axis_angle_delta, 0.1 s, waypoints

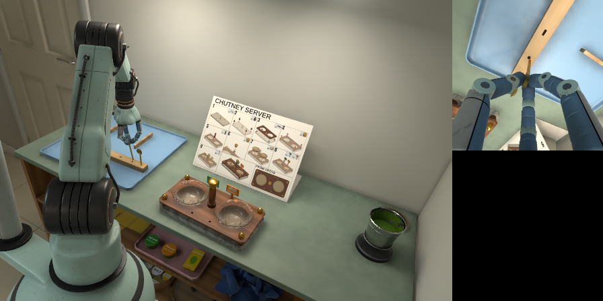R 450 325 132, 0 1 -100, 100 5 0, 3, tips 0 -11 146, 7 5 145, -7 5 146. Base. Camera -315 -467 831, 74 36 -56, 48 -87 7

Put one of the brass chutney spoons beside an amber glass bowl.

position: -2.8 -3.4 2.3; rotation: -0.71 -0.19 -0.68 0.7; gripper: 0.0; thumb: 0.0 1.0 -0.5; index: -0.5 -0.5 -0.3; middle: 0.7 -0.9 -0.6
